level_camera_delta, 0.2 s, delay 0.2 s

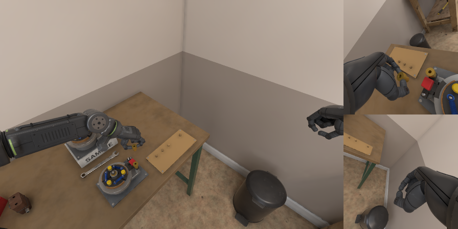R 415 350 298, 0 100 0, -34 0 94, 0, tips 15 32 90, 16 47 92, 5 37 62, -8 34 55, -18 33 50. L -148 532 377, -1 100 1, -94 0 -34, 7, tips 14 -25 90, 15 -51 92, 5 -38 53, -9 -35 47, -18 -35 43. Base. Camera 642, 0 68 73, 100 0 0

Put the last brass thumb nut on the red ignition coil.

R500500500500500500500t500500500i500500500m500500500l500500500 L469522483499520499493t500496498i501505498m500500500r500500500l500500500 B500500500
